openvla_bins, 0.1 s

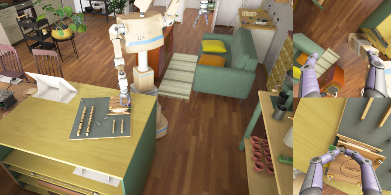R -181 61 1746, 2 77 63, -93 24 -26, 13, tips 0 -15 145, 0 15 146. L 487 -657 1797, 1 78 63, -89 30 -35, 126, tips 0 75 146, 0 -74 147. Base. Camera 1241, -1 -78 -63

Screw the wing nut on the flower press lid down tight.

128 127 128 128 151 147 25 128 128 128 128 128 128 128 128 128 128 128 128 255 128 128 128 128 128 128 128 128 128
